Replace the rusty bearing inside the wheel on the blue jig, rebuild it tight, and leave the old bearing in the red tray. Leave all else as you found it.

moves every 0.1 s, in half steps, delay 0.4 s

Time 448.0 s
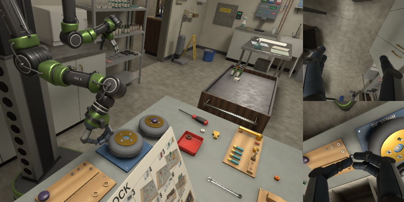C530 R468634395503600499575499566000t500489629i512508631m488504629e396572432 L433612623506599512408501540126t500575645i512426647m488426647e391577546

R543500550502462501500
R526500531500468500500
R517500520500476500500
R507498511
hold
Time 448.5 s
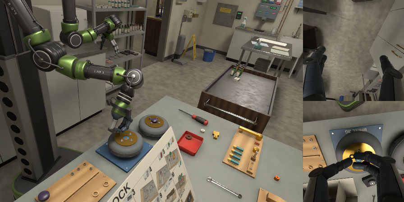C530 R485634414500600500554500584000t500489629i512508631m488504629e408568437 L433612624506599512408501540126t500575645i512426647m488426647e391577546

hold
hold
hold
R493508496
R490518493
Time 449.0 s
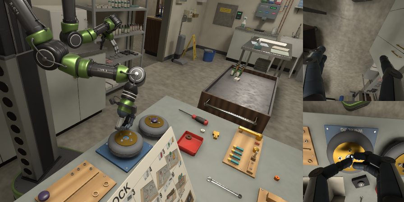C530 R488634418500600500542500591000t500489629i512508631m488504629e410567439 L433612624507599512408501540126t500575645i512426647m488426647e391577546

R488524492
R489522494
R493518496
R496514499
R498508499
R498506499
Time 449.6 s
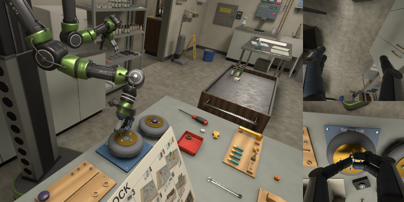C530 R487637417500600500542500591000t500489629i512508631m488504629e410567439 L433612624507599512408501540126t500575645i512426647m488426647e391577546

R496504499
R496504499
hold
R498502499
R498502499
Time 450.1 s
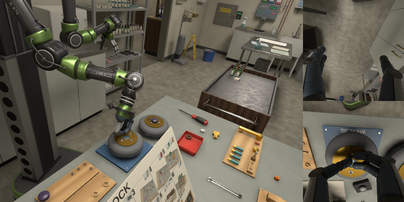C530 R487640417500600500542500591000t500489629i512508631m488504629e410567438 L433612624507599512408501540126t500575645i512426647m488426647e391577546

hold
hold
R498500499
R498502499
R498504499
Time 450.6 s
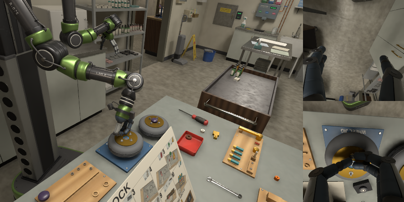C530 R487641417500600500542500591000t500489629i512508631m488504629e410567438 L433612624507599512408501540126t500575645i512426647m488426647e391577546

R498506499
R498506499
R496506499
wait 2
R498500499
hold
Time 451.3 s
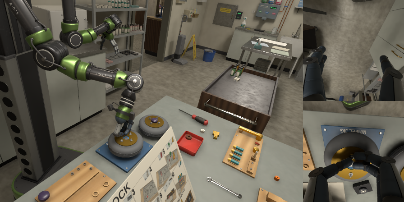C530 R487642417500600500542500591000t500489629i512508631m488504629e410567438 L433612624507599512408501540126t500575645i512426647m488426647e391577546

hold
Rt500501499i500498499
Rt500501500i500499500
Rt500498500i500502500m500502500
Rt500497500i500503500m500503500
Rt500495500i500505500m500505500
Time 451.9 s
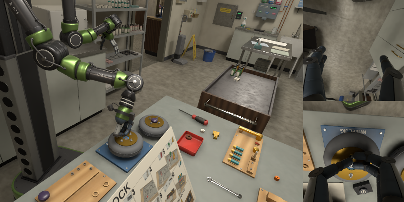C530 R487642417500600500542500591000t500490628i512509631m488504629e410567438 L433612624507599512408501540126t500575645i512426647m488426647e391577546

Rt500491501i500510500m500511501
Rt500490501i500510500m500510501
Rt500490502i500507500m500508502
Rt500492502i500502500
Ri500499500m500503501
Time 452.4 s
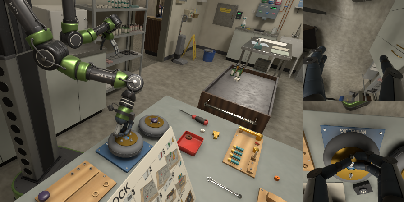C530 R487642417500600500542500591006t500486628i512512631m488508629e410567438 L433612624507599512408501540126t500575645i512426647m488426647e391577546

R497500497
R497498497m500501500
R497494497t500498502
R496486499t500500501
R499474502
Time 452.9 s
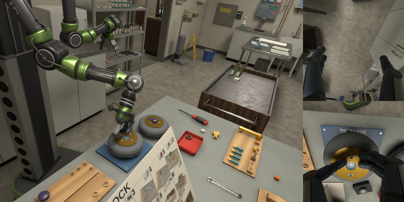C530 R487642417500600500542500591024t500477629i512519631m488517631e410567438 L433612624507599512408501540126t500575645i512426647m488426647e391577546

R506462506t500505499
R510462507t500505499
R507474504
R501488503
Rt500501500
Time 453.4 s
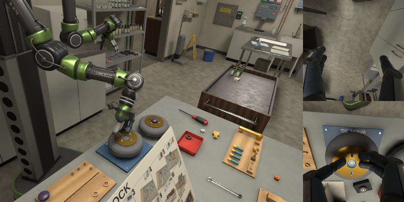C530 R487639417500600500542500591025t500476630i512518631m488518631e409567438 L433612624507599512408501540126t500575645i512426647m488426647e391577546

hold
hold
R492484491501496498500t500502499i500499499m500499499
R485472481501494498500t500504498i500497499m500497499
R466470455500490500500t500501500i500499500m500499500
R447478428500488500500
